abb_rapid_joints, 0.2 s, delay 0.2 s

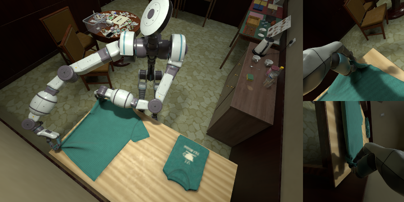R joints 82 64 -96 37 -15 72 15, 707 -730 859, 66 7 -75, -11 99 0, 0, tips 19 53 150, 27 70 154, 6 66 153. L joints 68 -16 -93 91 63 -64 -27, 237 -475 860, 9 -4 -100, 62 79 2, 0, tips 21 -55 151, 35 -69 154, 6 -70 154. Torso joints 518. Base. Camera 1006 -14 2012, -56 2 -83, -3 100 5
T_ROB_R: MoveAbsJ [82.1,63.8,-95.7,36.5,-15.5,71.7,15.3], vmax, fine, tool0;
T_ROB_R: g_MoveTo 0.0;
T_ROB_R: Set_thumb [18.8,53.1,150.0];
T_ROB_R: Set_index [26.6,70.1,154.1];
T_ROB_R: Set_middle [6.1,66.4,152.5];
T_ROB_L: MoveAbsJ [68.4,-16.1,-92.7,90.5,62.8,-63.7,-27.1], vmax, fine, tool0;
T_ROB_L: g_MoveTo 0.0;
T_ROB_L: Set_thumb [21.5,-55.0,150.9];
T_ROB_L: Set_index [34.7,-68.8,154.3];
T_ROB_L: Set_middle [6.2,-69.5,153.6];
Set_torso [517.8];
Set_base [0.0,0.0,0.0];

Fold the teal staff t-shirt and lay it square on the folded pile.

T_ROB_R: MoveAbsJ [80.4,61.8,-95.4,31.7,-14.4,73.7,13.5], vmax, fine, tool0;
T_ROB_R: Set_thumb [25.9,82.4,135.8];
T_ROB_R: Set_index [29.1,44.9,142.8];
T_ROB_R: Set_middle [6.7,58.0,148.3];
T_ROB_L: MoveAbsJ [64.5,-17.0,-91.7,88.5,59.8,-64.8,-29.3], vmax, fine, tool0;
T_ROB_L: Set_thumb [26.3,-85.9,134.8];
T_ROB_L: Set_index [28.7,-45.6,143.3];
T_ROB_L: Set_middle [6.9,-57.6,147.7];
